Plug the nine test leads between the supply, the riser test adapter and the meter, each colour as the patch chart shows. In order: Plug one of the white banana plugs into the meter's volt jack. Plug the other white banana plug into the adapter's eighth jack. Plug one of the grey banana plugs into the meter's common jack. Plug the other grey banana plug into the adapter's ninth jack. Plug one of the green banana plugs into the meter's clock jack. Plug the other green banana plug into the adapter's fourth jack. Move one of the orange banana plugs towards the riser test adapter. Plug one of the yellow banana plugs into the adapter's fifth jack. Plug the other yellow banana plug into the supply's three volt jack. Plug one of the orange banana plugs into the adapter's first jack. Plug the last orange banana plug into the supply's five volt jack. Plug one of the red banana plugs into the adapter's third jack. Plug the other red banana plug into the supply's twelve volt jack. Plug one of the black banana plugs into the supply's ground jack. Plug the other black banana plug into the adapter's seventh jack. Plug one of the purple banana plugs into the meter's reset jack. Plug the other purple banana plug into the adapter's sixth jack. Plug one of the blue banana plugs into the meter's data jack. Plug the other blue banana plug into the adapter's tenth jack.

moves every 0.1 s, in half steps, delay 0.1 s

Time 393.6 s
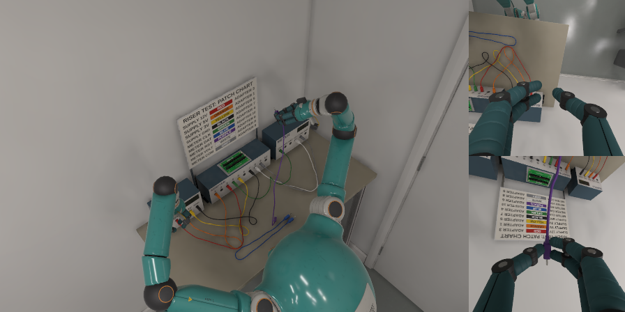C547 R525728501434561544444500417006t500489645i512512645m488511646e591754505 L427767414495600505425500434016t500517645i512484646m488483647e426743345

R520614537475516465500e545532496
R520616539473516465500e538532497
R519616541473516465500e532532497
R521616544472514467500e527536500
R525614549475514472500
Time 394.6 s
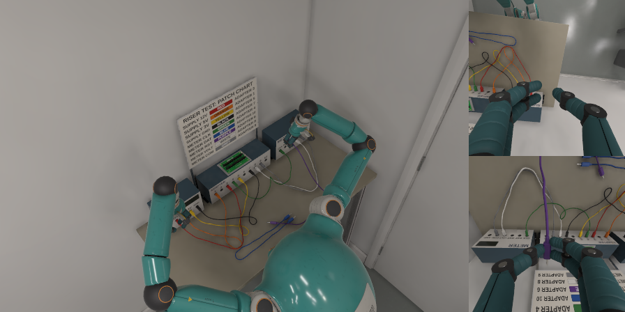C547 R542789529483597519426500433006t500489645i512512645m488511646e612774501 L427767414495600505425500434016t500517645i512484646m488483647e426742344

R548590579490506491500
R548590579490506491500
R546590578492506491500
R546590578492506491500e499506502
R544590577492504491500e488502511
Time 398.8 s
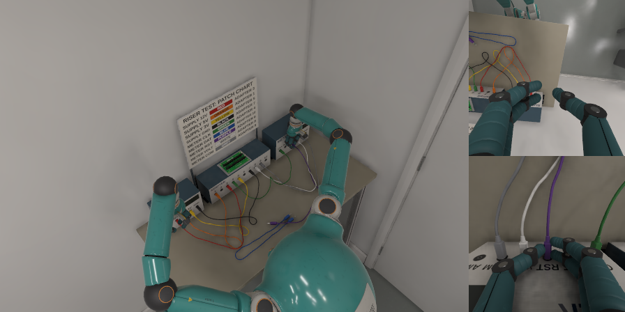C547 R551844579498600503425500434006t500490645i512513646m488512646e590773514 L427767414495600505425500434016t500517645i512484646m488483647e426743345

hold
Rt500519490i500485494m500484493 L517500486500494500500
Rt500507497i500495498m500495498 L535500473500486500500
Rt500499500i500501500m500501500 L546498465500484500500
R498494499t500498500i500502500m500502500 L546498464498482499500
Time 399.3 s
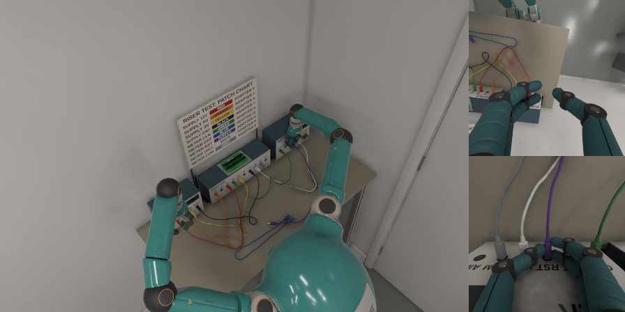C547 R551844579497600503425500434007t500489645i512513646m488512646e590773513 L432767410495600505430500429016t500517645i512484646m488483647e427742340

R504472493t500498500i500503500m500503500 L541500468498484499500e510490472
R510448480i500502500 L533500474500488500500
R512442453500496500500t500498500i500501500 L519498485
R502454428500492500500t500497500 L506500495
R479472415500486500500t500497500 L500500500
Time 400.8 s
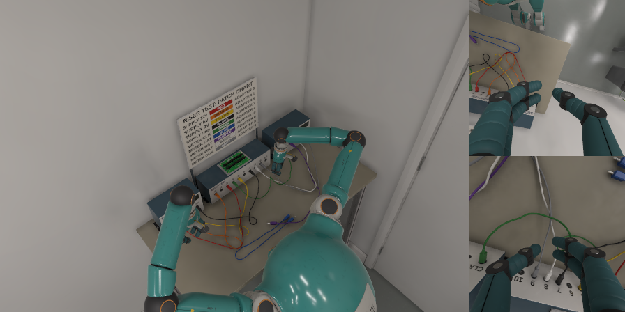C547 R524832521497600503457501410017t500482645i512516646m488517646e598770509 L440767404494600504438500422016t500517645i512484646m488483647e429741335

R443500408498480499500e445476517
R443500410498480499500e435468514
R441498410500480500500
R442500408500478500500
R442500406498478501500
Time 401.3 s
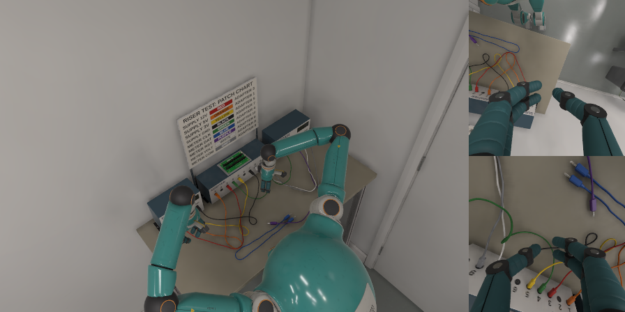C547 R508832496497600502475501403017t500482645i512516646m488517646e579763513 L440767404494600504438500422016t500517645i512484646m488483647e429741335

R444500406498480501500
R443500408498480499500e400470494
R443500408498478499500e394470484
R442500408500480500500e394474477
R443500408499480502500e394480469
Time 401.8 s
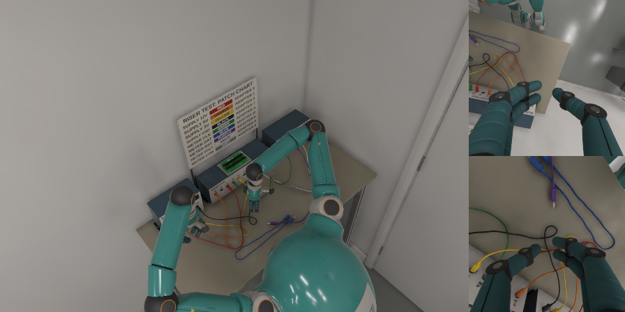C547 R494832473497600501493500400017t500482645i512516646m488517646e556756512 L440767404494600504438500422016t500517645i512484646m488483647e429741335

R443500408498478501500e398486464
R447500411498480499500e404486457
R451502419500482500500e413492456
R457498433499486502500e433494459
R468500451498490501500
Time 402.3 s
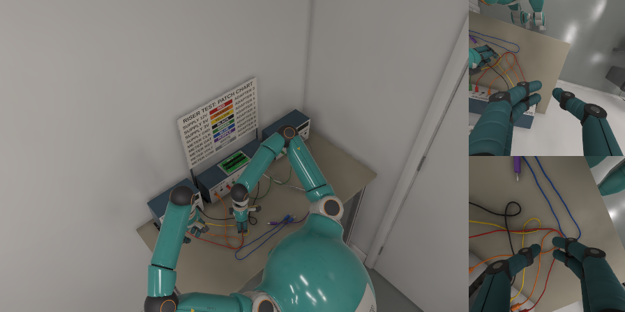C547 R478832447498600500513501401017t500482645i512516646m488517646e525752499 L440767404494600504438500422016t500517645i512484646m488483647e429741335

R485500473498494499500
hold
R500500500
R499500502499500502500
hold
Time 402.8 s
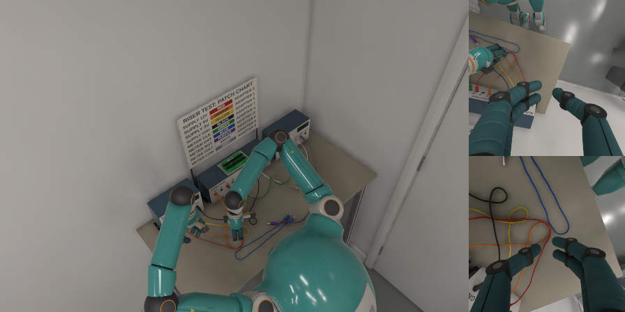C547 R475832442498600499517500401017t500482645i512516646m488517646e522752497 L440767404494600504438500422016t500517645i512484646m488483647e429741335

hold
B499496495
B496489487
B493482478
B491476471
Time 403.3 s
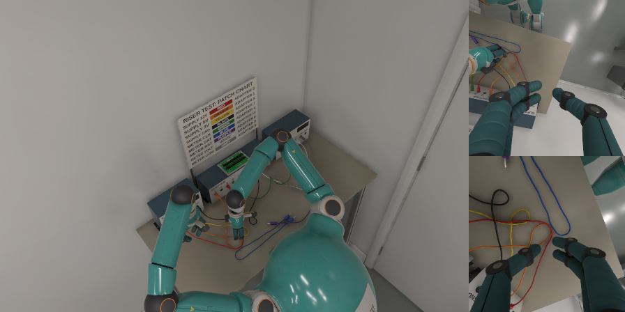C547 R477832444498600500515500401017t500482645i512516646m488517646e526752498 L441767406495600505436500423016t500517645i512484646m488483647e430741338

B490471466
B489469462
B489468461
B489470463
B490473467
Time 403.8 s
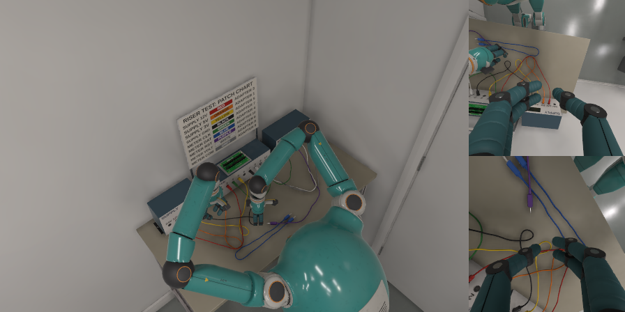C547 R503832462497600500500500400017t500482645i512516646m488517646e562752509 L463767430495600505426500433016t500517645i512484646m488483647e442741367

B492478473
B494484480
B497491489
hold
hold
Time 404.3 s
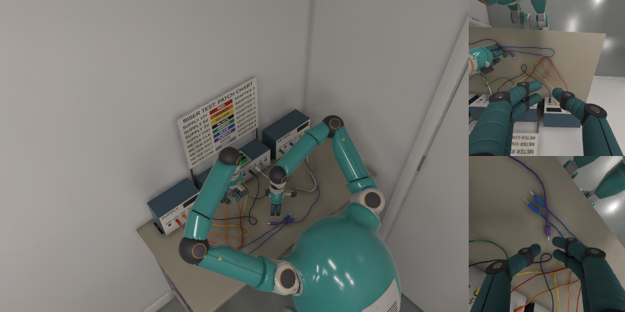C547 R518832470497600500493500400017t500482645i512516646m488517646e577752512 L476767441495600505421500439016t500517645i512484646m488483647e448741377

hold
hold
hold
hold
hold
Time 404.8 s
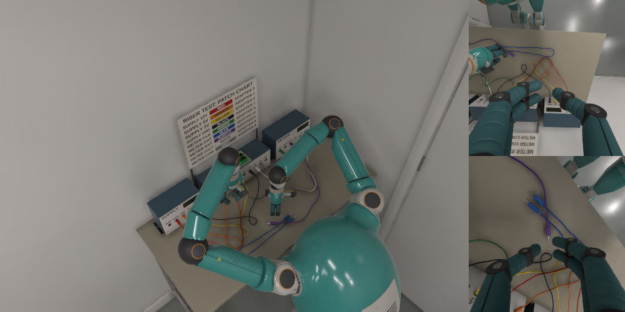C547 R517832470497600500493500400017t500482645i512516646m488517646e577752512 L475767441496600506421500439016t500517645i512484646m488483647e448741377

hold
R502520502t500498500i500503500m500502500
R502540504
R502554502m500502500
R500556502500502500500
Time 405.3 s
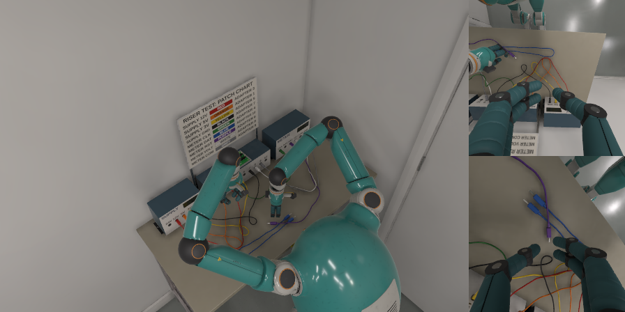C547 R518837470497600500493500400021t500480645i512518646m488518646e575756513 L475767441496600506421500439016t500517645i512484646m488483647e448741377

R500548500e486516503
R500538500
R500522500
hold
hold
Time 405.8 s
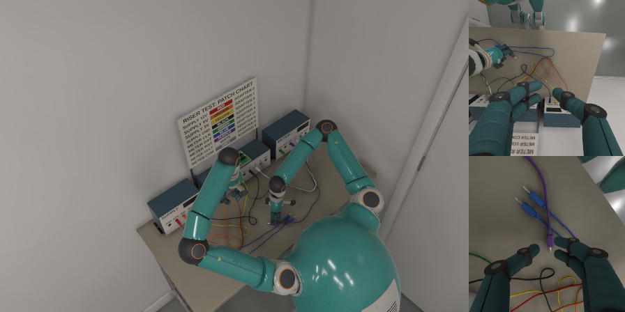C547 R518847470497600500492500400022t500480645i512519646m488519646e572759514 L475767441496600506421500439016t500517645i512484646m488483647e448741377

R490508498500498498500t500501500i500498500m500499500
R478516497500498494500t500503499m500498499
R472522495500500492500t500501500m500499500
R472526495500500492500t500504499i500498499m500497499
R482526497t500499501i500501501m500501501
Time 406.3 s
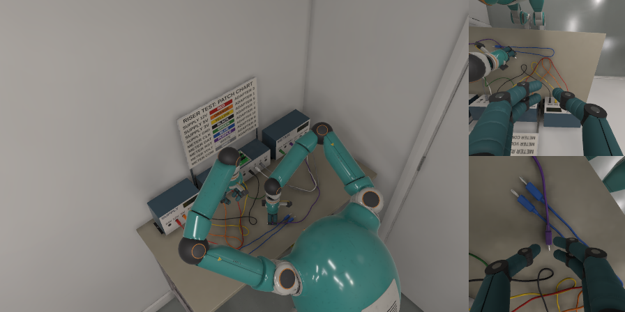C547 R513851469502600500492500400018t500482645i512517646m488518646e564763512 L475767441496600506421500439016t500517645i512484646m488483647e448741377

R492524500t500503499i500498499m500498499
R498520500t500498501i500500501m500501501
R500516500
R500508508500500500500t500498501i500501501
R499502514
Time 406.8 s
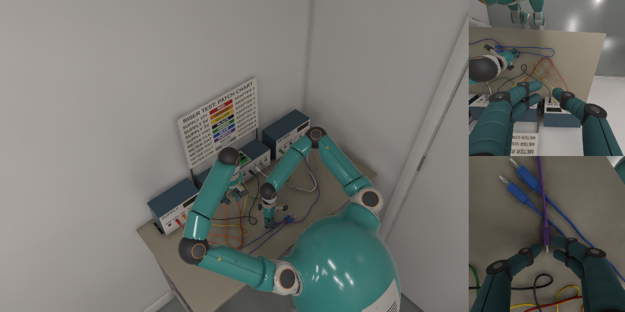C547 R512857469503600500493500400019t500482645i512517647m488518647e562766512 L475767441496600506421500439016t500517645i512484646m488483647e448741377

R501500518
R503500516
R510500504
R516500495
R522500493e508488498
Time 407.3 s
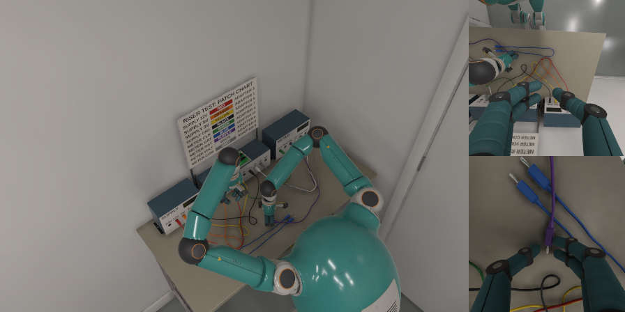C547 R512857472503600500493500400019t500481646i512517647m488518647e565767513 L475767441496600506421500439016t500517645i512484646m488483647e448741377

R524500495
R518504499
R510508500
R506508500
hold
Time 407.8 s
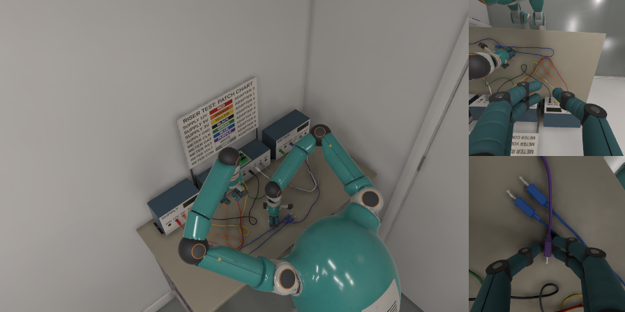C547 R517857471503600500492500400019t500481646i512517646m488518647e567765514 L475767441496600506421500439016t500517645i512484646m488483647e448741377

hold
R504500500500506502500
R506496500500514506500i500501501
R504498498502516508500
R504500496502516506500
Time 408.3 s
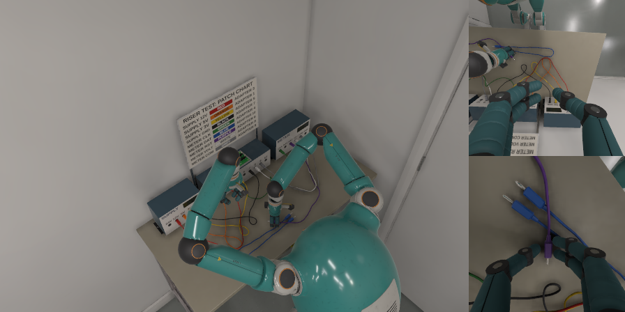C547 R518857471500600500486500401019t500481646i512517647m488518647e568765514 L475767441496600506421500439016t500517645i512484646m488483647e448741377

R500504498502510504500
R500508500
R500508500i500502500
hold
Ri500503501
hold
Rt500504500i500499502m500495500
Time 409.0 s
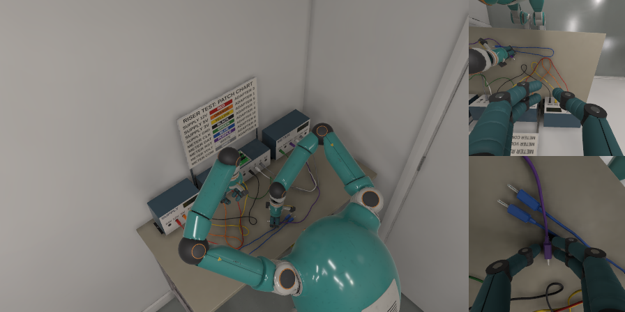C547 R518857471497600501480500402018t500482646i512516646m488518647e569764514 L475767441496600506421500439016t500517645i512484646m488483647e448741377

Rt500505500i500498501m500494500
Rt500505500i500497501m500494500
Rt500505500i500496501m500494500
Rt500501500m500499500
Rt500501499i500499500m500498499
Rt500512495i500492497m500489496
